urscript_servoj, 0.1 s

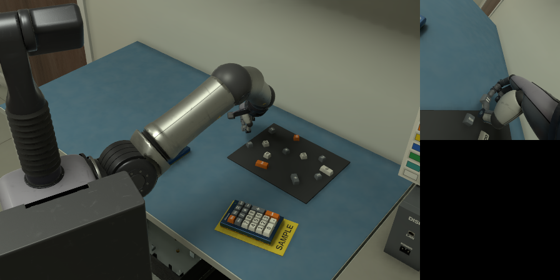R joints 170 62 -52 76 17 -24 -73, 346 -623 850, -1 0 -100, 96 -29 -1, 5, tips 15 25 91, 16 50 91, 5 36 58, -8 35 51. Torso joints 722. Base. Camera -682 65 1787, 68 -38 -62, -48 -88 1
servoj([2.9680, 1.0811, -0.8999, 1.3305, 0.2895, -0.4263, -1.2727])
rq_move(238)
set_thumb([0.015, 0.025, 0.091])
set_index([0.016, 0.050, 0.091])
set_middle([0.005, 0.036, 0.058])
set_ring([-0.008, 0.035, 0.051])
set_torso([0.722])
set_base([0.000, 0.000, 0.0000])

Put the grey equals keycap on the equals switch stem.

servoj([2.9303, 1.0844, -0.8691, 1.3100, 0.3509, -0.5664, -1.4962])
rq_move(249)
set_thumb([0.015, 0.027, 0.089])
set_index([0.016, 0.048, 0.090])
set_base([0.000, 0.000, 0.0002])
